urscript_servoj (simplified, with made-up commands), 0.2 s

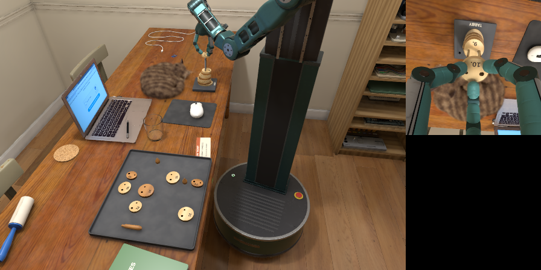R joints 117 36 83 -38 -101 -122, -205 -414 201, 0 0 -100, 99 -14 0, 28, tips 0 -19 152, 21 12 152, -21 12 153. Torso joints 707. Base. Camera 1008 115 827, -68 -31 -67, -40 92 -2
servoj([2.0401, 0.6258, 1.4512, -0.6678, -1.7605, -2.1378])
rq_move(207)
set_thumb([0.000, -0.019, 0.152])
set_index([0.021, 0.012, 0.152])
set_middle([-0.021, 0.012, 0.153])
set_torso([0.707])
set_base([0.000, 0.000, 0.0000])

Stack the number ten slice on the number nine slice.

servoj([2.0405, 0.6184, 1.4450, -0.6662, -1.7490, -2.1291])
rq_move(232)
set_thumb([0.000, -0.011, 0.148])
set_index([0.010, 0.005, 0.147])
set_middle([-0.008, 0.004, 0.147])
set_base([0.000, 0.000, -0.0001])
